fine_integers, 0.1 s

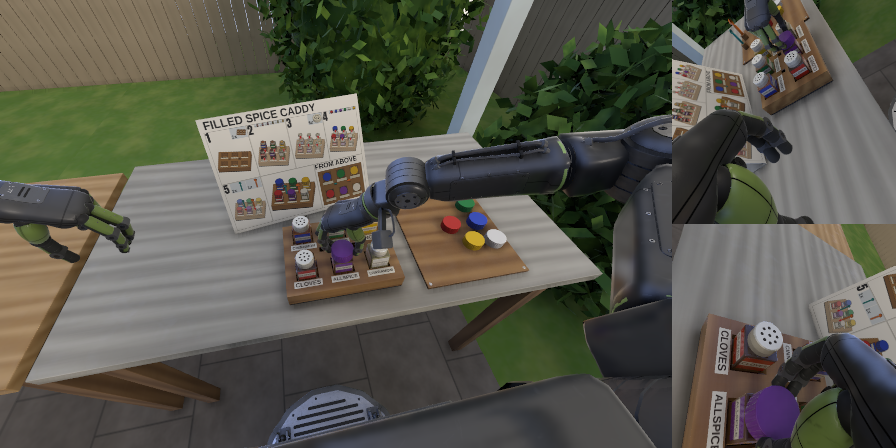R 412 -84 101, -1 -1 -100, 45 89 -1, 43, tips 14 12 124, 24 70 125, 6 70 125, -10 43 56, -22 42 51. L 411 333 211, -1 0 -100, -17 99 0, 61, tips 15 -9 125, 24 -85 126, 6 -85 125, -10 -40 66, -21 -39 60. Base. Head -11 50. Camera 97 -13 567, 63 -12 -77, -19 -98 0
41200,-8353,10147,-7283,-30494,176,4275,1440,1238,12438,2361,6992,12521,591,7035,12491,-1048,4334,5558,-2191,4165,5073,41131,33310,21067,2674,-31217,-9,6085,1514,-883,12469,2413,-8457,12552,623,-8478,12550,-957,-4044,6598,-2140,-3882,5965,0,0,0,-1896,8728

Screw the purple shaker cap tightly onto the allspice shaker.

41258,-8447,9858,-11829,-29011,180,2765,1572,2232,12400,2323,6518,12434,612,6703,12407,-1025,4282,5562,-2122,4110,5154,41183,33295,21109,2674,-31224,-15,6108,1512,-839,12473,2418,-8469,12553,618,-8570,12542,-960,-4052,6549,-2121,-3877,5968,1,-5,1,-1866,8726
